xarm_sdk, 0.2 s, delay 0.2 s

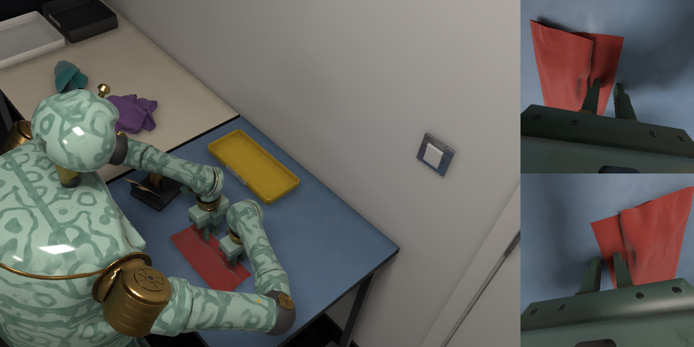R 439 -75 13, -3 8 -100, -100 -1 3, 21. L 432 41 14, -4 -12 -99, 100 2 -5, 23. Base. Camera -96 -734 1282, 46 51 -73, 78 -63 5
right.set_servo_cartesian([438.8, -74.9, 13.3, 178.1, 4.5, -89.6])
right.set_gripper_position(163)
left.set_servo_cartesian([431.6, 40.6, 13.9, -177.3, 6.7, 91.4])
left.set_gripper_position(177)
base.move(0.0, 0.0, 0.0)

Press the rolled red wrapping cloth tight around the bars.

right.set_servo_cartesian([438.4, -74.5, 8.3, 177.8, 4.7, -89.7])
right.set_gripper_position(0)
left.set_servo_cartesian([431.7, 39.6, 9.3, -177.5, 6.6, 91.3])
left.set_gripper_position(4)
base.move(-0.1, -0.2, 0.0)
